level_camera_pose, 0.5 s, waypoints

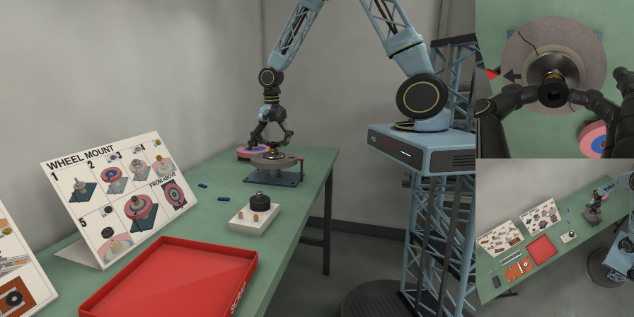R 132 290 1204, 0 100 0, -90 0 45, 36, tips 0 -32 160, 30 94 176, 0 27 159, -30 94 176. Camera 439, -2 27 96, 100 6 0
R533573551500600500410500545036t500500500i500500500m500500500r500500500

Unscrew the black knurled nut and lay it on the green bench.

R533572549501600500414501449021t500516491i500501500m500478490
